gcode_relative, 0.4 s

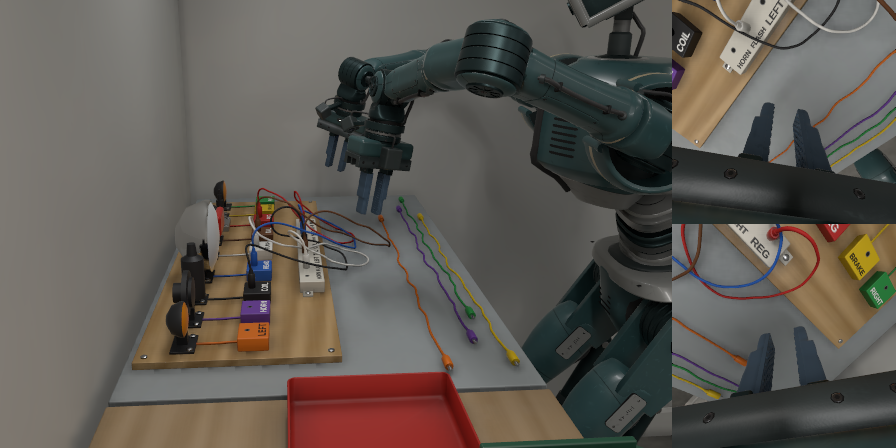R 529 -281 153, 21 -13 -97, 86 -44 25, 22. L 465 73 154, 17 7 -98, -84 -51 -18, 21. Base. Camera 514 1242 494, 1 -95 -30, -100 -1 0

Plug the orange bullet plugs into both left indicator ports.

T1 G91 G1 X-56.7 Y-1.9 Z-11.3 A-17.2 B11.0 C9.2 S17.2
T2 G91 G1 X-46.5 Y115.4 Z-9.0 A16.6 B11.0 C-7.1 S18.2
